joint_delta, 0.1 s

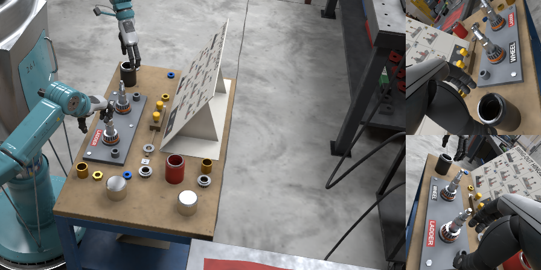R joints 50 59 -43 137 78 -69 11, 351 -144 153, -9 10 -99, 54 84 3, 53, tips 15 13 125, 21 81 126, 4 81 125. L joints 56 84 -63 136 79 -47 -3, 353 246 107, 0 0 -100, -59 81 0, 72, tips 15 -3 125, 21 -90 126, 4 -90 125. Torso joints 328. Base. Camera 729 -1094 1123, -4 71 -71, 99 14 8

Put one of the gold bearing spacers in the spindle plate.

R421611520510536581365500t500500500i500501500 L500499500501499498502501t500500500i500500500m500499500 B500500500
